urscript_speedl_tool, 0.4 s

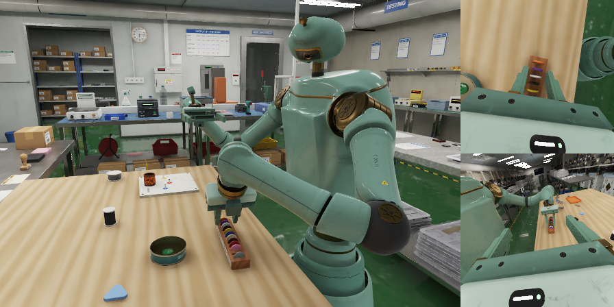R -80 145 1023, 37 7 -93, -93 -1 -37, 110. L -9 352 704, -11 86 50, 98 0 22, 35. Camera 396, 0 25 97, 100 0 0

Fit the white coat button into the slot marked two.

speedl(in_tool([0.000, 0.000, 0.000, 0.00, 0.00, 0.00]), a=5) # right
rq_move(0) # right
speedl(in_tool([-0.008, 0.000, 0.012, 0.00, 0.00, 0.00]), a=5) # left
rq_move(174) # left
